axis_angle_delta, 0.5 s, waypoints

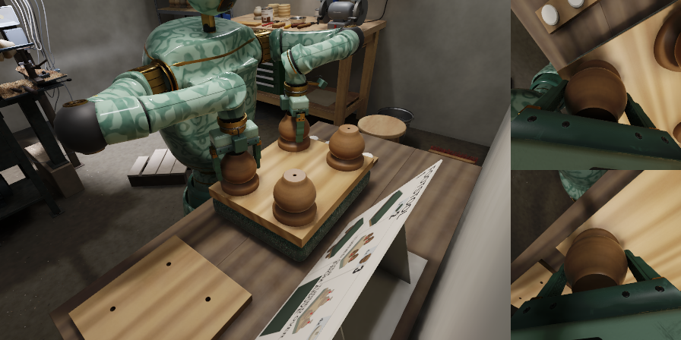R 381 -199 125, 0 0 -100, 41 91 0, 96. L 380 59 125, -2 0 -100, 75 -66 -2, 97. Base. Camera 847 -623 568, -56 59 -58, 75 65 -7

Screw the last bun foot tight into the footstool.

right position: 0.0 0.0 0.0; rotation: 0.00 0.00 -1.00 59.7; gripper: 8.7
left position: -0.3 0.1 0.0; rotation: -0.03 -0.01 -1.00 59.6; gripper: 8.7
base: 0.0 0.0 0.0
